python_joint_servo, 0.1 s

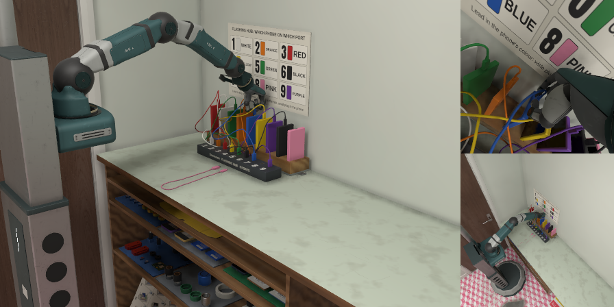R joints -6 64 60 16 8, 815 104 175, 5 9 -99, 100 1 5, 1, tips 19 35 106, 19 58 108, 6 45 63. Torso joints 741. Base. Camera -549 -1573 732, 56 76 -32, 80 -60 -1
arm.servo_j([-0.111, 1.117, 1.047, 0.275, 0.133])
arm.gripper.move(0.001)
arm.move_thumb(0.019, 0.035, 0.106)
arm.move_index(0.019, 0.058, 0.108)
arm.move_middle(0.006, 0.045, 0.063)
torso.move(0.741)
base.move(0.000, 0.000, 0.000)

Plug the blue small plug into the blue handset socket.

arm.servo_j([-0.110, 1.139, 1.029, 0.278, 0.131])
arm.gripper.move(0.000)
arm.move_thumb(0.020, 0.052, 0.097)
arm.move_index(0.021, 0.043, 0.099)
arm.move_middle(0.006, 0.045, 0.064)
